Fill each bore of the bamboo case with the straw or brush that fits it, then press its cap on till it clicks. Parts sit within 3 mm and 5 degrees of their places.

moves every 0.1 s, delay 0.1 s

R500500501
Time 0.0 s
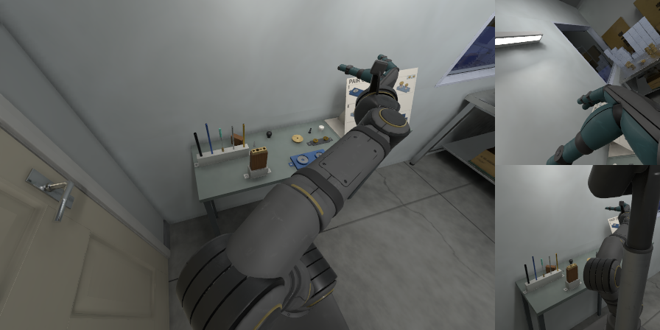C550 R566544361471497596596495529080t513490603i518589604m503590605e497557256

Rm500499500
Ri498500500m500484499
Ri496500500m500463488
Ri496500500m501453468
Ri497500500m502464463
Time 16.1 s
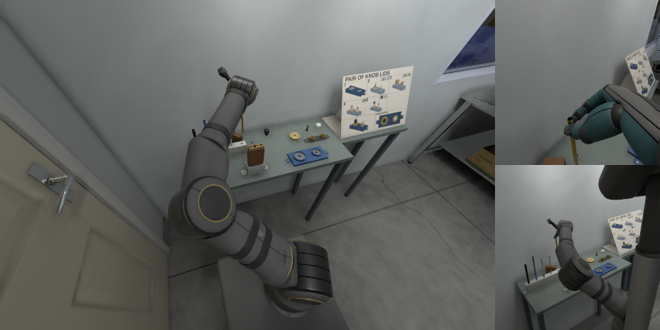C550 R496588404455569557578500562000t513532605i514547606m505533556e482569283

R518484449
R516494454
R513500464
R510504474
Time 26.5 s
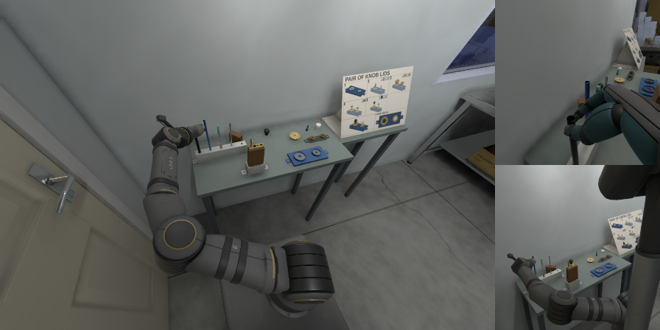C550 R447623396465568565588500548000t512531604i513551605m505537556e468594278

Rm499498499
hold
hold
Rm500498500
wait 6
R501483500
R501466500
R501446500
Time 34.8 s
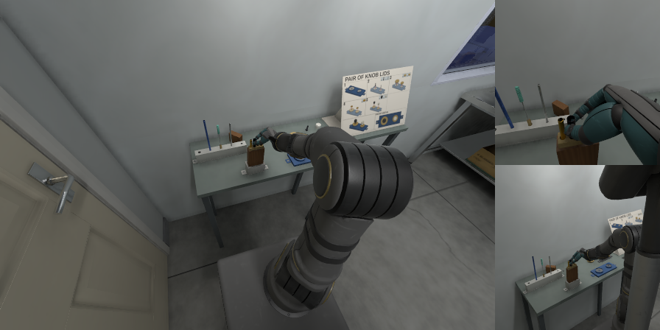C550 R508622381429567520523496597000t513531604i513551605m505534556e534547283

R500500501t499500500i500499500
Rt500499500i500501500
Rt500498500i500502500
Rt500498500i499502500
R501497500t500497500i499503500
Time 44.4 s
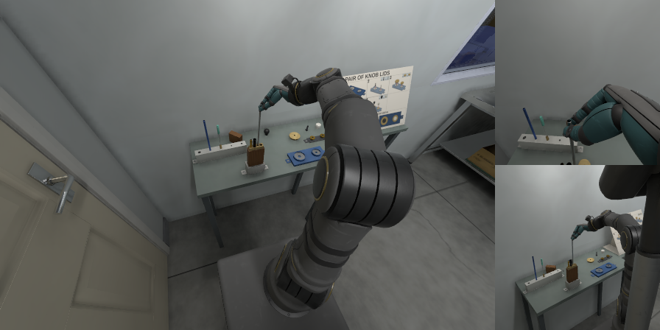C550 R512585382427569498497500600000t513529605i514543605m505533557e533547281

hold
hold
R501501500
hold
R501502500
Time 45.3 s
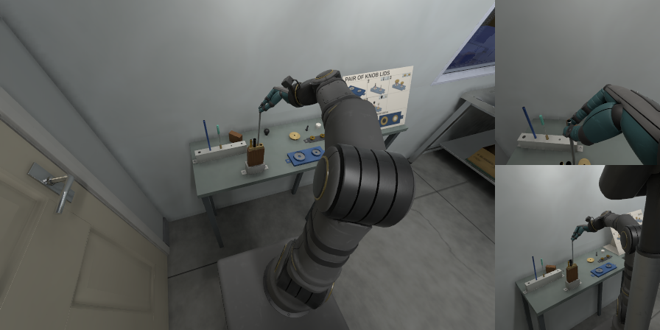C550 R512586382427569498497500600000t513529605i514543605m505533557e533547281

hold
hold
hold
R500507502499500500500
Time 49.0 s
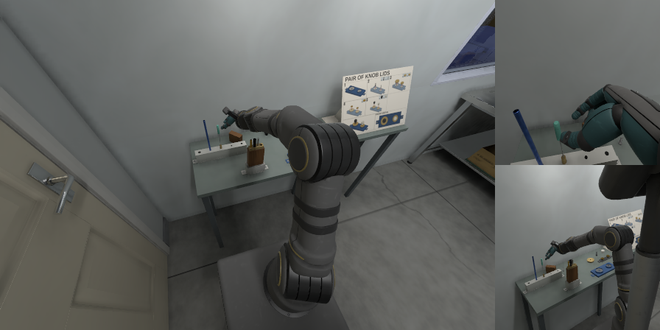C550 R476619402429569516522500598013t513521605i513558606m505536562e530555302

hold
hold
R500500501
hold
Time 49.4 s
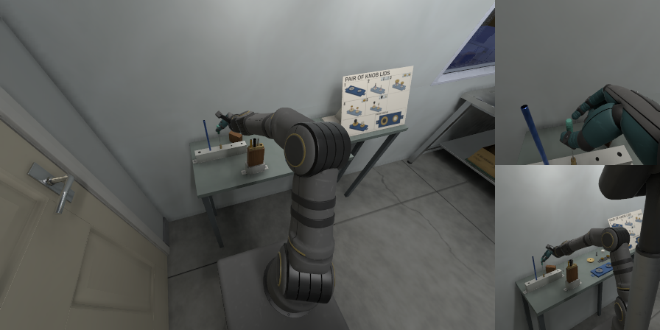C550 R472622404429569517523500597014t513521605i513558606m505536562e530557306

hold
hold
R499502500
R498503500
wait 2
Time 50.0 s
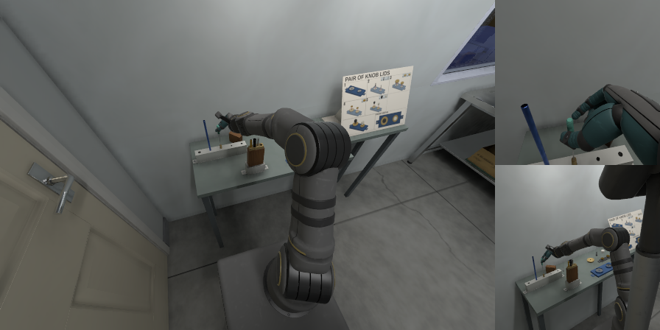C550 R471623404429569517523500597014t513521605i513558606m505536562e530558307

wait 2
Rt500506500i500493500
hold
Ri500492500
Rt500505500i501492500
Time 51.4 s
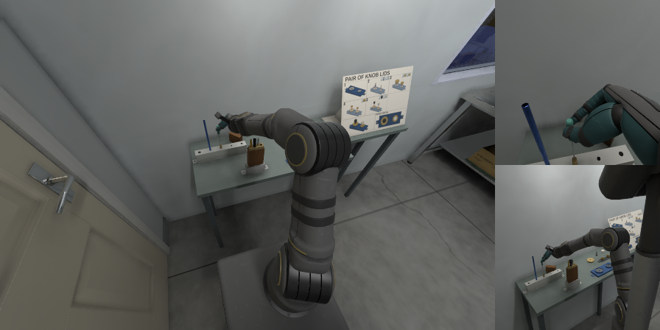C550 R471623404429569517523500597000t513528604i514546606m505537560e530558307

hold
hold
Rm499498499
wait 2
Rm500498500
hold
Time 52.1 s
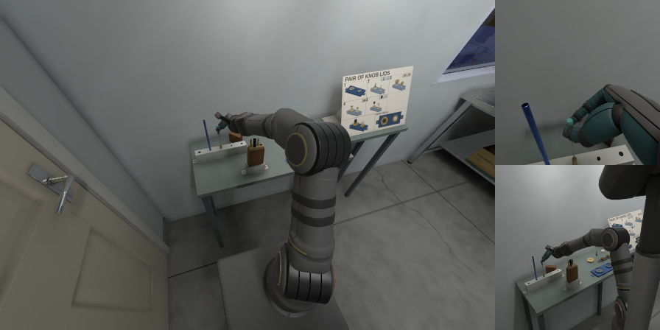C550 R471623404429569517523500597000t513528604i514546606m505534557e530558307

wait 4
R500485500
R500467501
R499446500
R502434499
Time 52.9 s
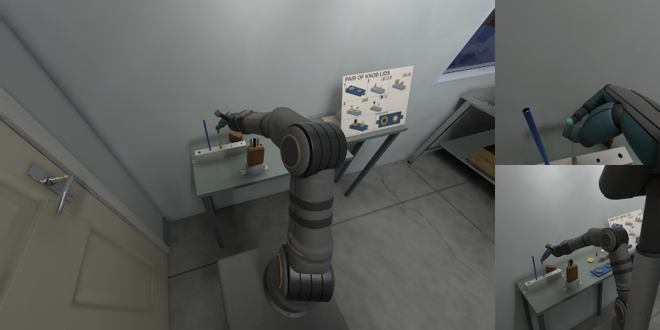C550 R471620404429569516523500597000t513528604i514546606m505533557e526556304

R508431497500501500500
R517433495
R527438492
R537444489
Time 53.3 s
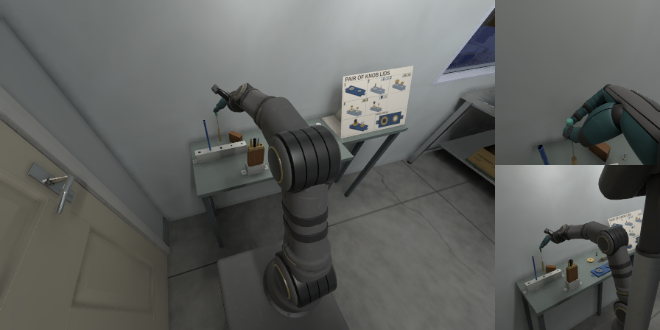C550 R473598403429569517523500597000t513528604i514546606m505533557e521552295

R547458486
R556471483
R561484481
R562493479
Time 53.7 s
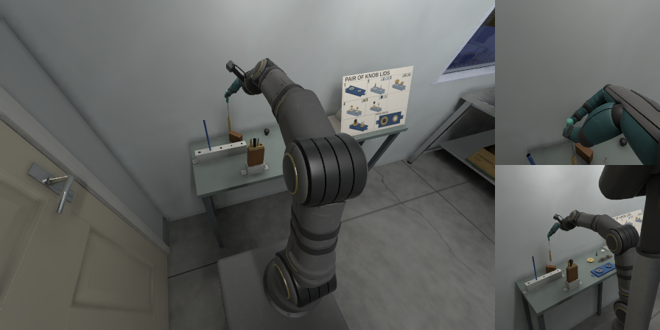C550 R487582399429569517524500597000t513528604i514546606m505533557e526549287

R557498477
R551500476
R541500477
R531500480
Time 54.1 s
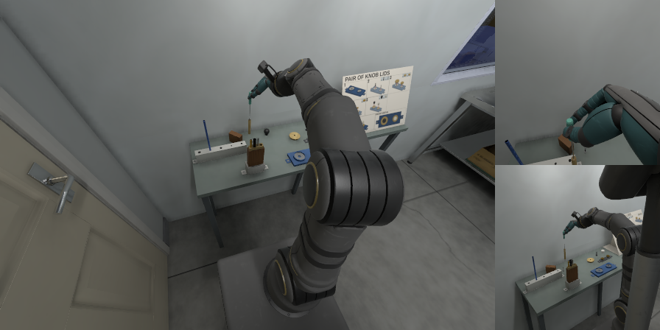C550 R506580391429568517524500597000t513528604i514546606m505533557e530547279

R520502483
R512504487
R505505492
R502505496
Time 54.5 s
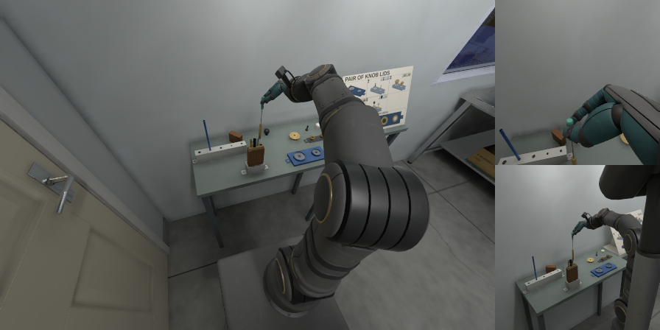C550 R514581385429568517524500597000t513528604i514546606m505533557e532546273

R500505499
R500505501
R500504501
R500503501
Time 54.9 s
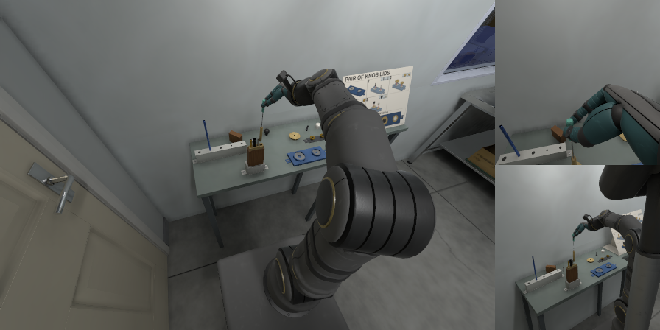C550 R515583383429569517524500597000t513528604i514546606m505533557e532546272

hold
hold
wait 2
R501501500
R501502499
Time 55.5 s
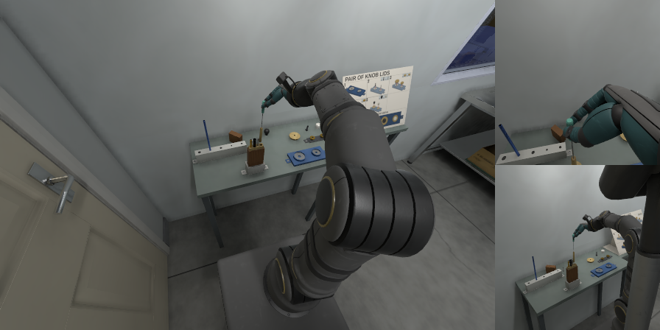C550 R515583384429569517523500597000t513528604i514546606m505533557e532546273

R502502498
R502502498
R502502498
R502502499
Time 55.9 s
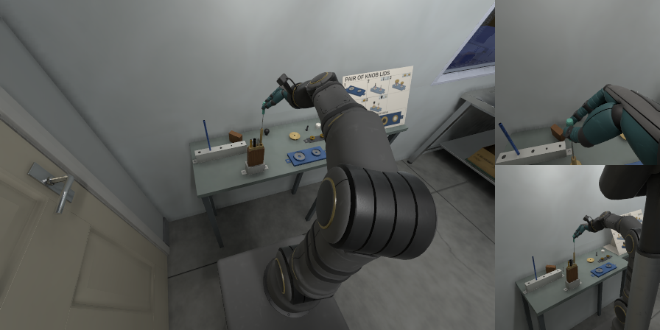C550 R515584383429569517524500597000t513528604i514546606m505533557e532546272

R502503499
R501503500
hold
hold
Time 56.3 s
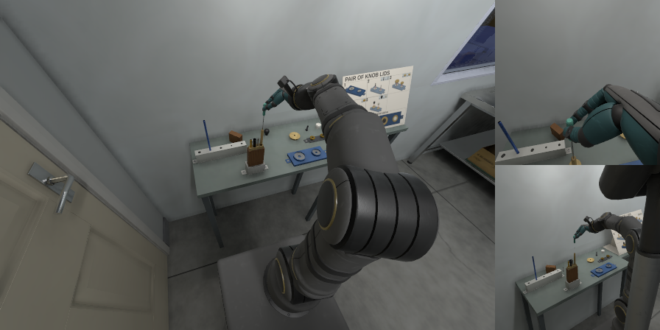C550 R516585382429569517524500597000t513528604i514546606m505533557e532546272

R500501501
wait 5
R500500500
hold
R500501500
R500502500
R500504500
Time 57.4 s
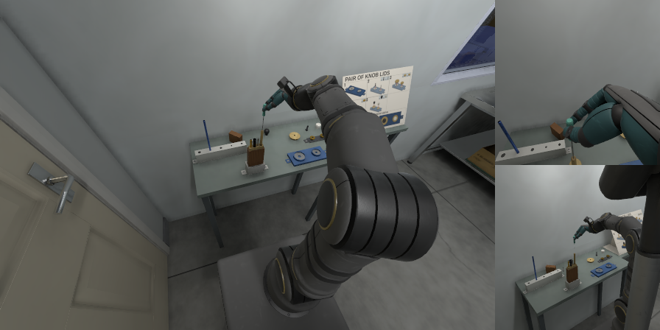C550 R516586382429569517523500597000t513528604i514546606m505533557e532546272

R500505500
hold
hold
hold
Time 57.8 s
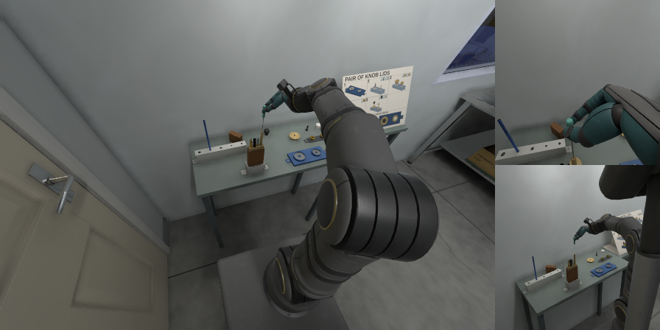C550 R515587382429569517523500597000t513528604i514546606m505533557e532546272

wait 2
R500508503499500499500
R499517505498500499500
R499530505497500499500
R499541504
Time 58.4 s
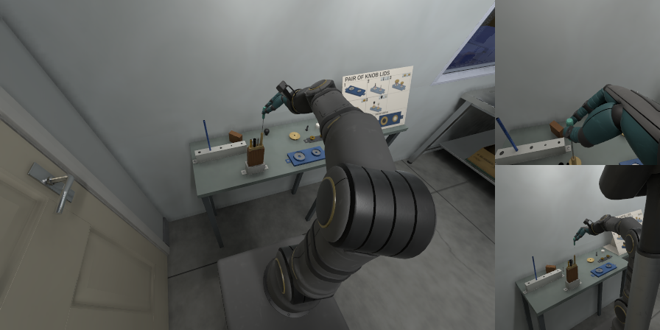C550 R515589383430569516523501597000t513528604i514546606m505533557e532546273

R500549502
R500554501
R501554500
R501553500
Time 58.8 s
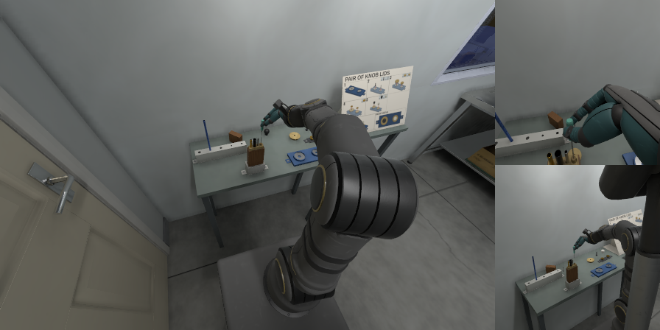C550 R515604384430570515523502597000t513528604i514546606m505533557e531547278

R501544500
R500534500
R500520500
hold
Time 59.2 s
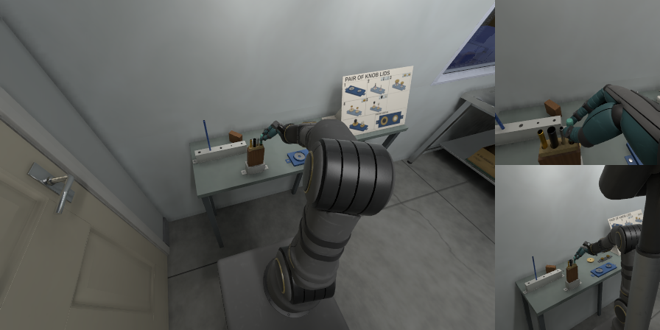C550 R515620383430570515523502597000t513528604i514546606m505533557e530548285

hold
hold
hold
Rt501508498i501493498m500499502
Rt500498500i500506501m500499510
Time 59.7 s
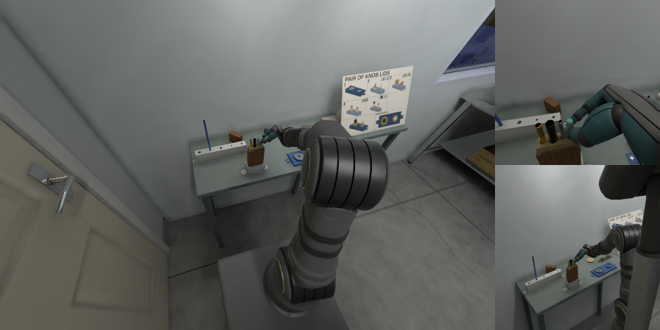C550 R515622383430570515524502597000t513528604i514546606m505533557e530548286

Rt500482502i500520502m499511533
Rt499468501i501533501m499534545
Rt500468500i503535498m499553537
Rt500476496i504524496m499543517
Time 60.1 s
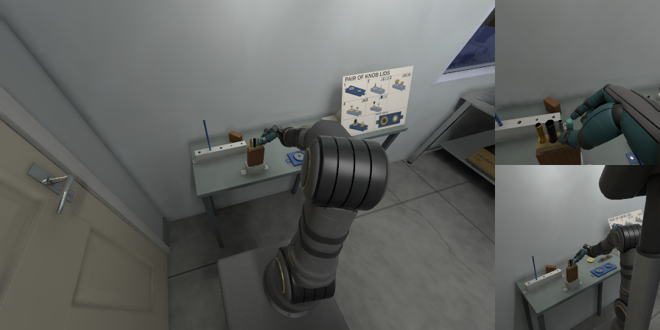C550 R515622383430570515524502597026t513514607i514564608m504541588e530548286

Rt500487497i503513497
Rm500513499
hold
hold
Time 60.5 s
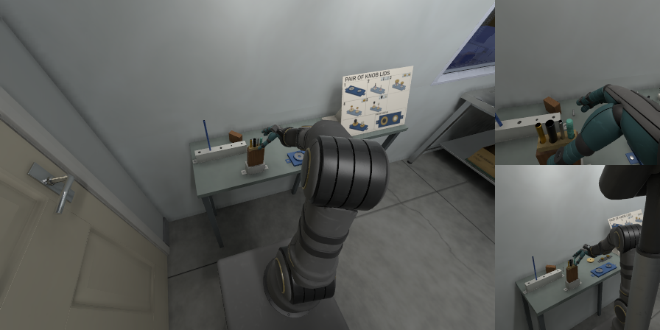C550 R515622383430570515524502597080t513490603i518587605m503585606e530548286

hold
R500486501t500510502i500494501m500494500
R498475504500501499500t500512502i500488501m500488500
R490474515499503496500t500513501i500489500
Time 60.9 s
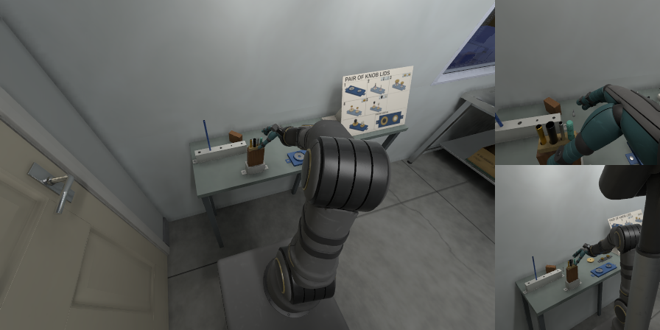C550 R515620383430570515524502597079t513494604i518584606m504587606e530548286

R481485529497506492500t500509500m500490500
R473500541496508489500t500501499i500500499m500495500
R468512547496510487500t500500499i500501500m500499500
R466519549496510487500t500503500i500496500m500499500
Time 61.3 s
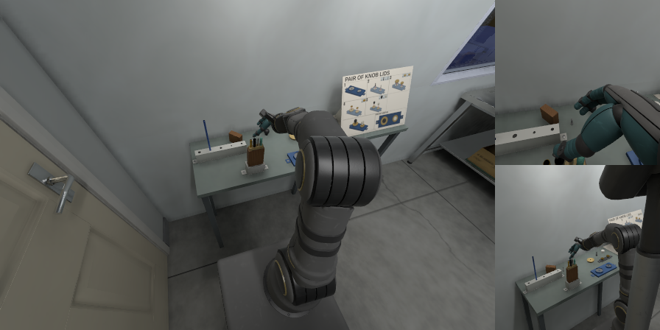C550 R509616393438577516530504595059t513504605i518576605m504575606e529548287

R466522550496511486500t500502500i500498500m500498500
R466524549496510486500t500504500m500498500
R466526548496510486500t500499500
R468529545497510487500t500499500
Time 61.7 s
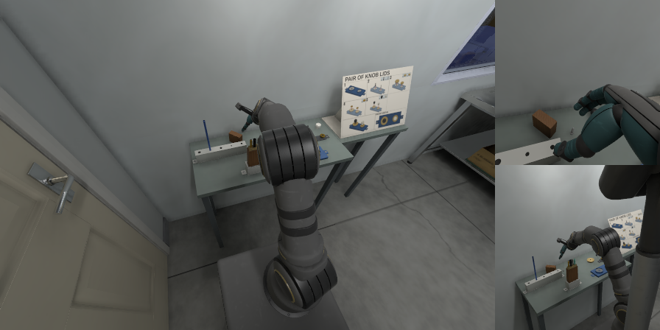C550 R499624409452586518541504591055t513506604i518574605m504574606e516555301

R471533541497509488500t500499500
R474538536498508490500
R478541530498506492500
R484538522499504494500
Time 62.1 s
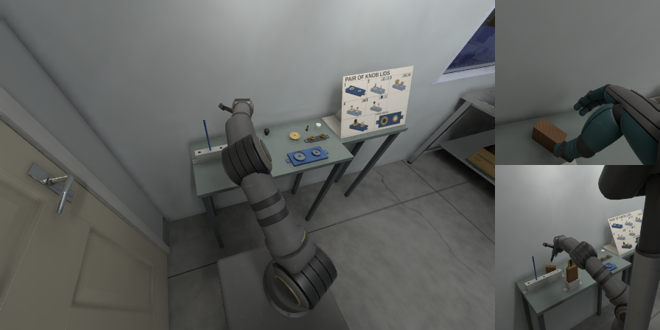C550 R490635423466592518551501586056t513505604i518574605m504574606e500572313

R490531515499503496500
R495519508
R498510504
hold
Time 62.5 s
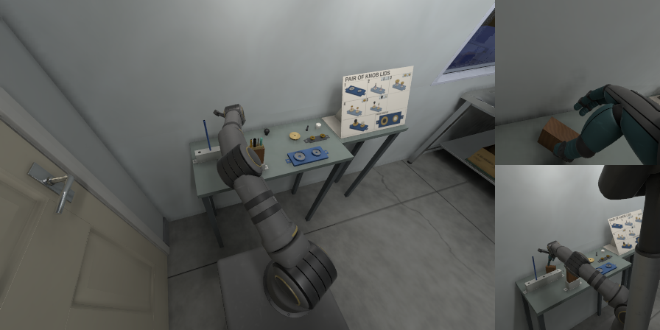C550 R486645428471594518553500585056t513505604i518574605m504574606e496585319

hold
hold
R502507501t500503500i500498500m500497500
R502515502t500505500i500495500m500495500
R502522502t500505500m500495500
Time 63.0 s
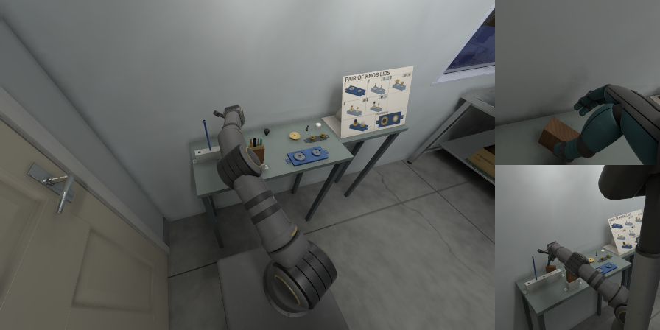C550 R486646428471594518553500585055t513506604i518574605m504573606e496587320

R501524502t500505500i500495500m500495500
R501522501t500504500i500495500m500495500
R501519500t500504500i500495500m500495500
R501512500t500504500i500495500m500494500
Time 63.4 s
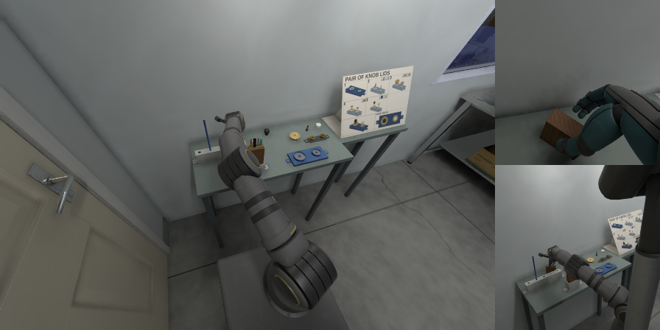C550 R487653429471594518553500585043t513511604i518568605m504567606e496590321

Rt500504500i500495500m500494500
Rt500504500i500495500m500494500
Rt500504500i500495500m500494500
Rt500504500i500495500m500494500
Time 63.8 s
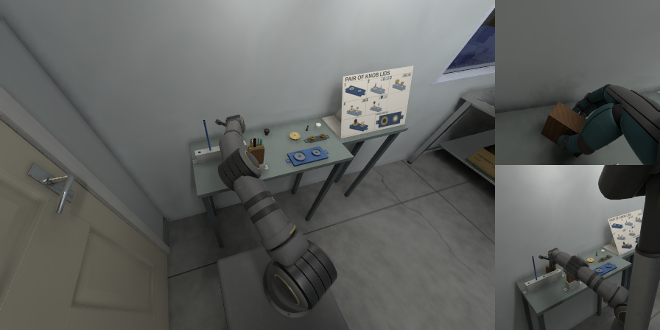C550 R487657429471594518553500585032t513516605i518561605m504560606e496592322

Rt500504500i500494500m500494500
Rt500504500i500494500m500494500
Rt499500500i500494500m500499499
Rt500501500i500498500m500498499
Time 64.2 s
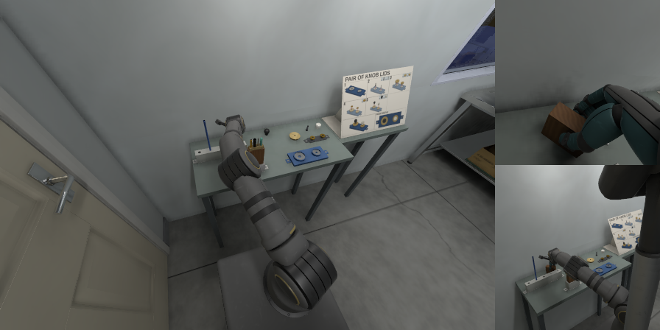C550 R487657429471594518553500585023t513518605i518555606m504554606e496592322

Rt501513497i500494498m500495498
Rt502524493i499488495m500492497
Rt503531489i499483493m500490496
Rt503529489m500490496
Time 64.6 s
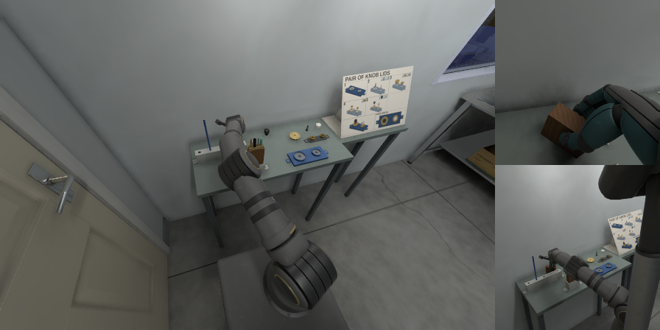C550 R487657429471594518553500585021t513519604i518553605m504553605e496592322

Ri500482493m500489496
hold
hold
Rt504528490
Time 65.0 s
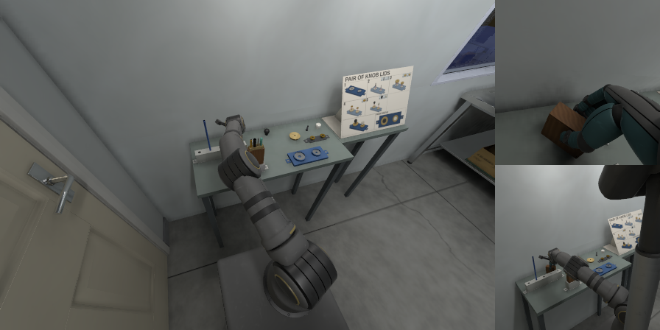C550 R487657429471594518553500585020t513521604i518553605m503553606e496592322

Rm501489495
hold
Rt502528489
Rt500529490
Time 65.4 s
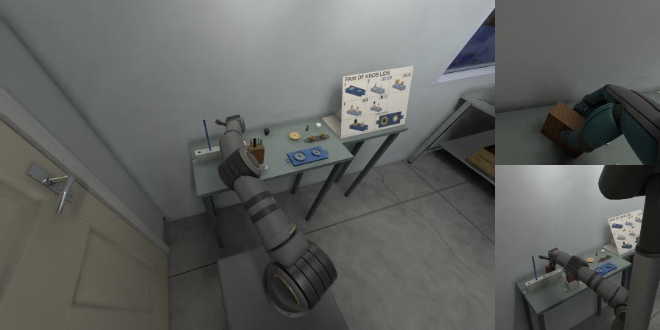C550 R487657429471594518553500585020t515520604i518553605m503552605e496592322

Rt499529489
hold
hold
hold
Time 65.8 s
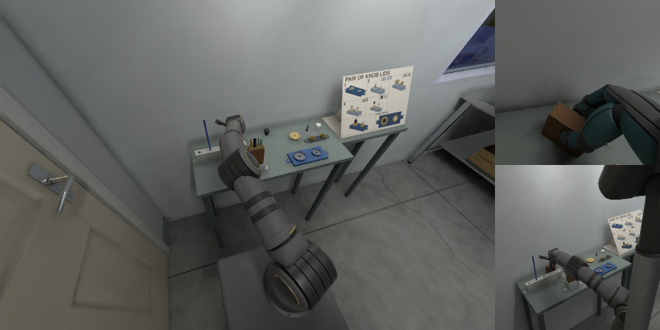C550 R487657429471594518553500585020t513520604i518553605m503553606e496592322

R500485500500499500500
R501468500500497500500
R501450499500495500500
R502439498500493500500
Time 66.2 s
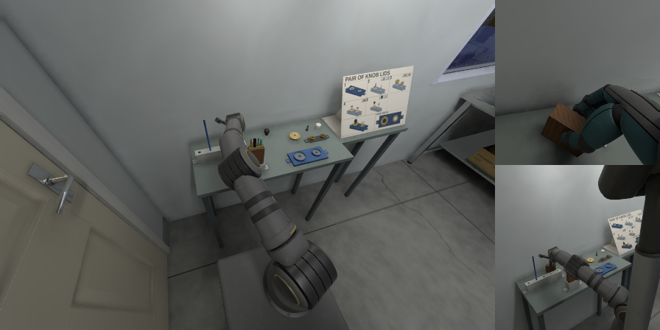C550 R487653429471594518552500585020t512520604i519553605m503553606e496589321

R503433496500491500500e512470491
R505431493500489500500
R507432489500487500500
R509433485500485500500
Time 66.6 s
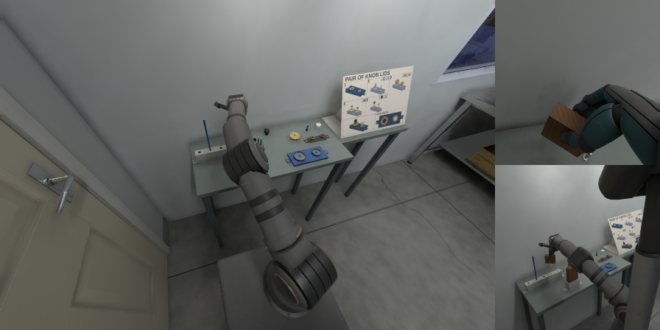C550 R487632428469594515544500590020t512520604i519553605m503553606e500579318

R513439478500482500500
R516447471500480500500
R519462465500478500500
R521476460500476500500
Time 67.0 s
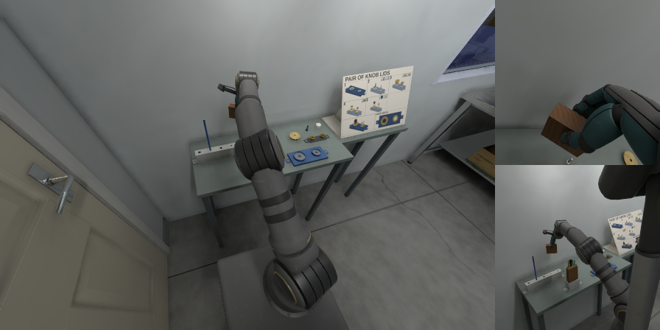C550 R491611421467594509526499597020t512521604i519553605m503553606e508567312

R522488457500476500500
R523493454500476500500
R524498452500477500500
R525500450500478500500
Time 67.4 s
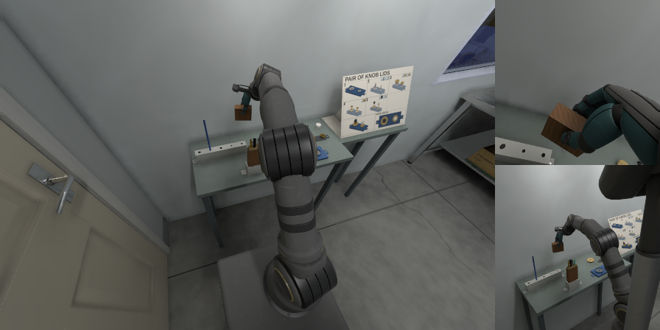C550 R498605407466594501499499600020t512521604i519553605m503553606e518556302

R524503453500482500500
R522504457499486500500
R518505464499490500500
R515505471499492500500
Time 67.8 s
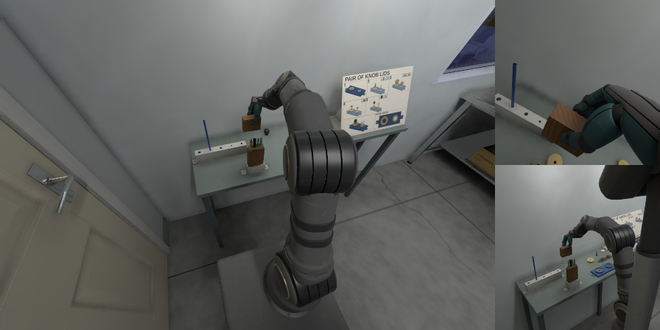C550 R505605391466594494477498597020t512521604i519553605m503553606e526550291

R510504481
R505502491
hold
hold
